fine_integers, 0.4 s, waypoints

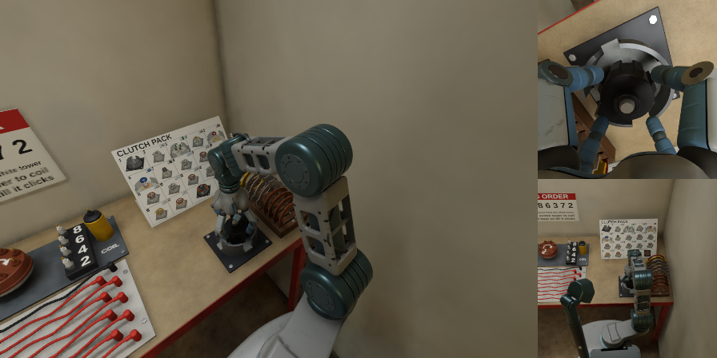R 454 -145 957, 1 -1 -100, 94 34 0, 86, tips 0 -53 157, 53 0 157, 0 53 158, -52 0 157. Base. Camera 4 107 1567, 57 -51 -64, -66 -75 0
45408,-14531,95696,17969,25662,-15,8628,0,-5257,15704,5258,0,15727,0,5271,15773,-5217,0,15725,0,0,0

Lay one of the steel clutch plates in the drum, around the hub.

45375,-14540,97737,17976,25663,-22,8676,0,-5306,15706,5373,0,15730,0,5388,15776,-5236,0,15725,-2,0,3
